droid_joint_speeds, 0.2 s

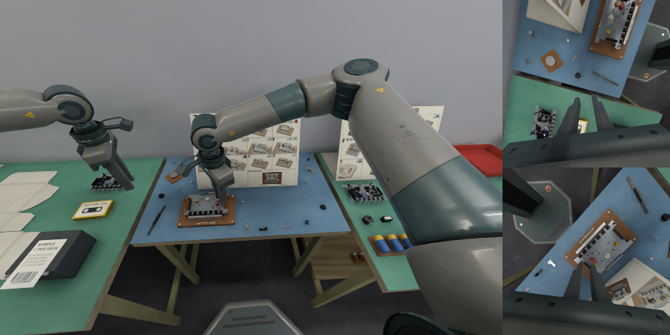R joints 102 6 -104 107 -82 75 -26, 482 76 82, 0 -1 -100, 83 56 0, 18. L joints 122 61 -123 116 -78 80 -17, 521 371 140, -1 0 -100, -92 -40 1, 29. Torso joints 630. Base. Camera 136 -2 559, 71 -5 -70, -7 -100 0

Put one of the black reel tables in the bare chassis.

[0.12, 0.57, -0.14, 0.52, -0.05, -0.08, 0.58, 0.86, -0.31, -0.36, -0.11, -0.24, -0.12, -0.39, 0.09, 0.77, 0.001, 0.000, 0.000, 0.00]
